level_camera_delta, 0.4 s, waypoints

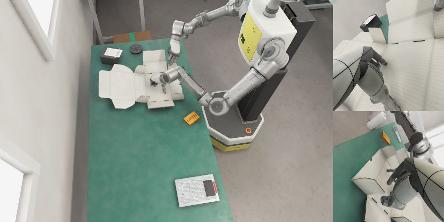R 40 1197 1181, -42 90 -15, 17 -9 -98, 20, tips 15 26 134, 16 76 135, 7 47 80, -11 44 71. L -46 1282 1026, -2 100 1, 80 2 -60, 77, tips 8 15 131, 17 -109 135, 7 -47 80, -11 -44 71. Base. Camera 1296, 1 84 54, 100 -1 0

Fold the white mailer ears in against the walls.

R541495507500500498501t500500500i500500500m500500500r500500499 L501514498500499499485t501491502i500512503m500500500r500500500 B500500500
